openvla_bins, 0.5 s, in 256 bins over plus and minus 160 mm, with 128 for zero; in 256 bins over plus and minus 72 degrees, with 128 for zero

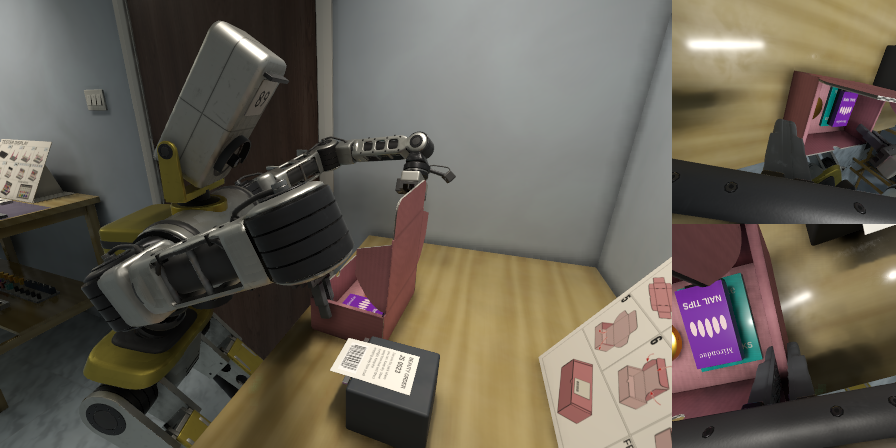R -16 167 652, 25 95 21, -45 31 -84, 9. L 188 -4 863, -17 98 -13, -42 -19 -89, 0. Base. Camera 436, -1 -94 -34

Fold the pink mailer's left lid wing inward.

128 133 130 128 128 128 16 158 145 82 117 124 139 1 128 128 128
